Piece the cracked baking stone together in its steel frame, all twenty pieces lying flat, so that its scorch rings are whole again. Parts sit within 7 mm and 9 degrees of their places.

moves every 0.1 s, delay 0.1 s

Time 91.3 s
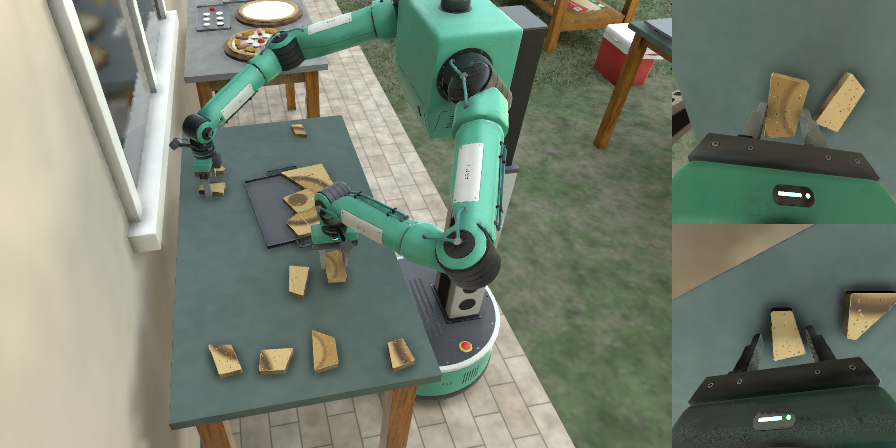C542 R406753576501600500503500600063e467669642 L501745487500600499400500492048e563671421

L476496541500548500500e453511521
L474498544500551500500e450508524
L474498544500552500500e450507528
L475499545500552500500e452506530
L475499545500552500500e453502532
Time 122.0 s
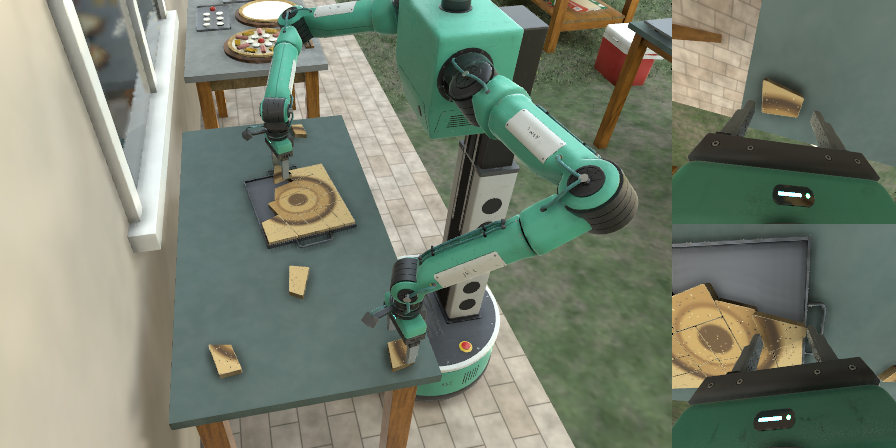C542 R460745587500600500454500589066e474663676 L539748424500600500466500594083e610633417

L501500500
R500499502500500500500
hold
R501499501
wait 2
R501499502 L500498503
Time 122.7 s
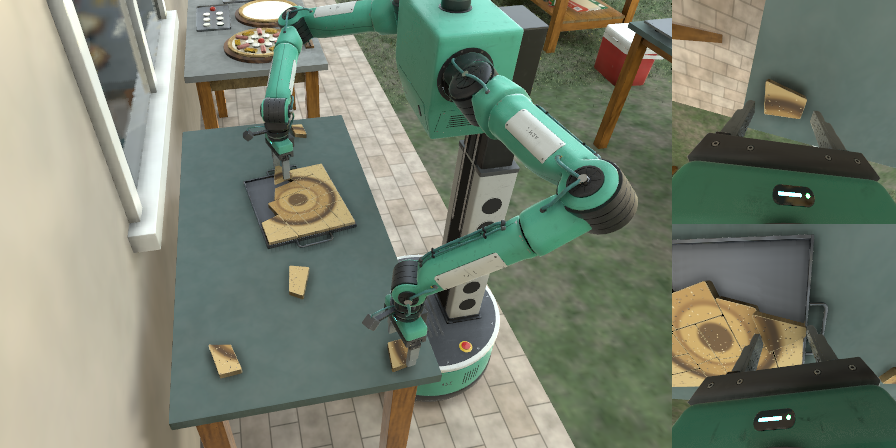C542 R461745587500600499453501589066e474664676 L539748423500600500466500594083e609633416

L500498504
hold
hold
hold
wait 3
R499503501 L501502500
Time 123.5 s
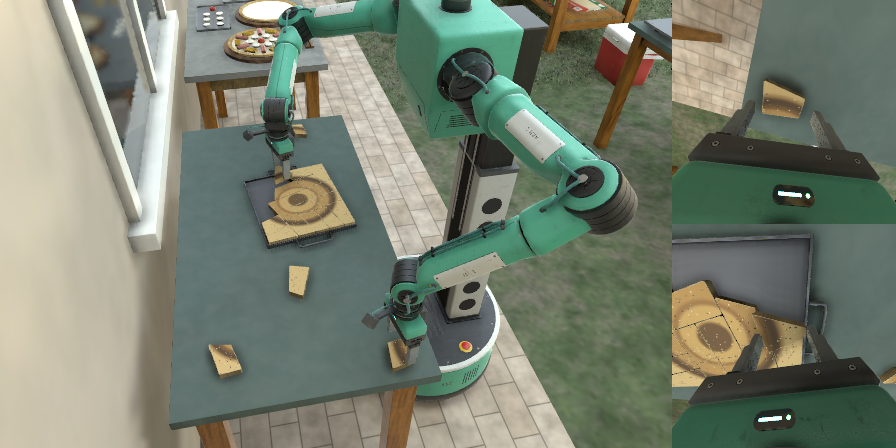C542 R461745587500600499454501589066e474664677 L539748424500600500466500594083e609633416

R498506501 L501506500
R499508501 L501508500
R500507501501500501500 L501508500
R502506501 L501507501
R502505501500500500500 L501506501
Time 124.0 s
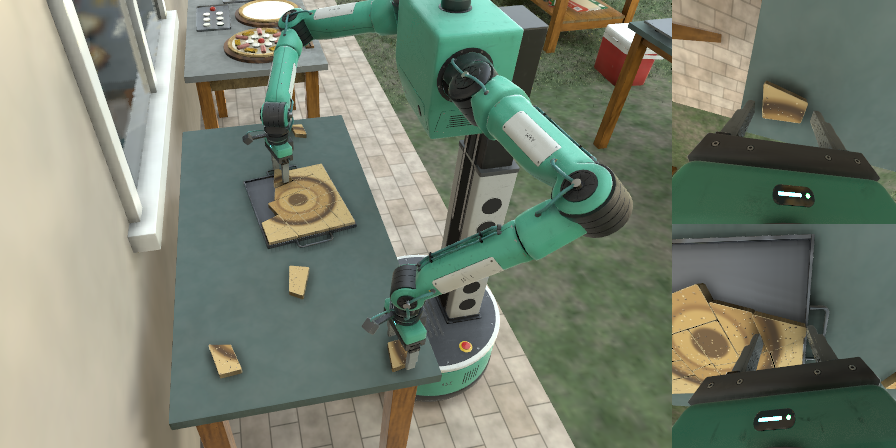C542 R460749587500600500453500589066e474665676 L539752423500600500466500594083e608634416

R502505502 L501504501
R501504501
R502502501 L501500501
hold
R502499501
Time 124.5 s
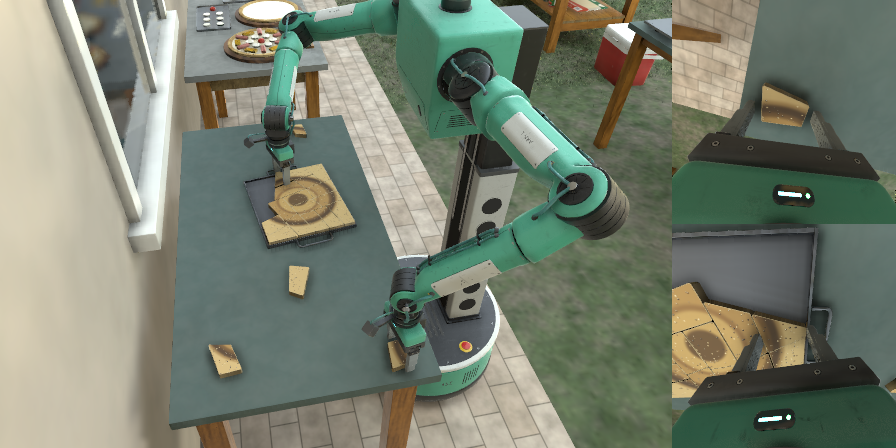C542 R461752587500600500454500589066e474667675 L539754423500600500466500594083e606635416

hold
hold
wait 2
R501499501500500500510 L501498501500501500460
L501498501500501500460
L501499501500500500460
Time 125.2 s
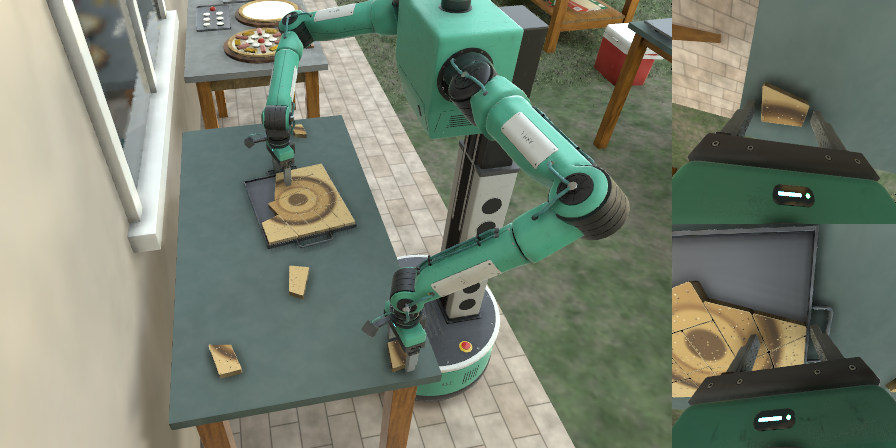C542 R461751587500600500454500589076e474667675 L539754423500600500467500594083e606635416

hold
hold
L500499501499500500460
L500499501499500500490
L501499501500500500490
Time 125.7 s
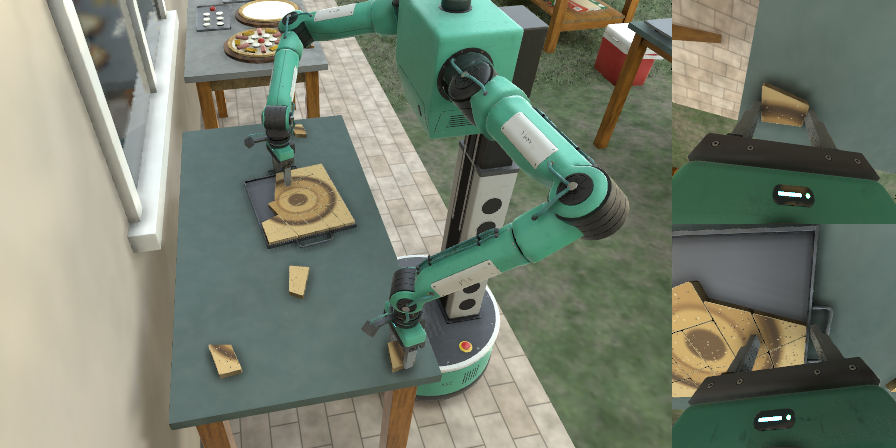C542 R461751587500600500454500589076e474667675 L539754423501600499466501594065e606635416

L501498501500500500490
R500495501 L501492501
R501489502 L500486502
R501484504500502500500 L498479506
R502482508500504500500 L493475512500499501500
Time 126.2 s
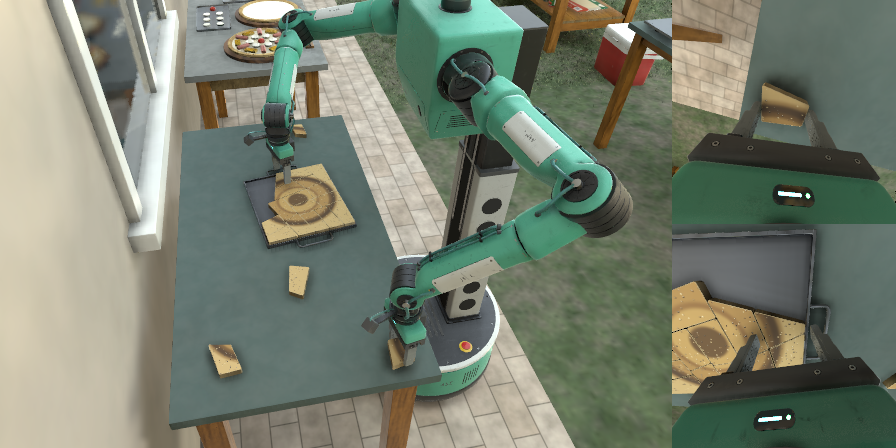C542 R461749587500600500454500589076e474666676 L539751424501600499466501594065e608634416

R503485516499510500500 L482479527
R504490526499517500500 L471486541500498500500
R505495532500521500500e513494527 L464493552500497500500
R505499534500522500500 L461497556500497500500
R505500535500523500500 L459499558500497500500
